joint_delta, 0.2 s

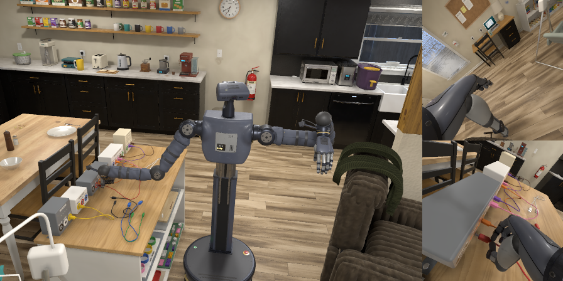R joints 17 28 75 66 -49 -92 104, 118 -766 33, -1 -26 -97, -100 1 0, 0, tips 17 37 107, 19 53 109, 7 44 67, -10 41 60, -21 40 54. L joints 8 88 34 111 91 -95 20, 410 452 472, 0 0 -100, -100 0 0, 96, tips 15 12 123, 21 -106 124, 4 -106 125, -13 -107 122, -28 -104 102. Torso joints 802. Base. Camera 1805 77 1198, -90 -9 -42, -11 99 4

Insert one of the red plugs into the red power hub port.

R501507501489501504502500t500503499i500497498m500500500r500500499l500500500 L500500500500500500500500 B500500500
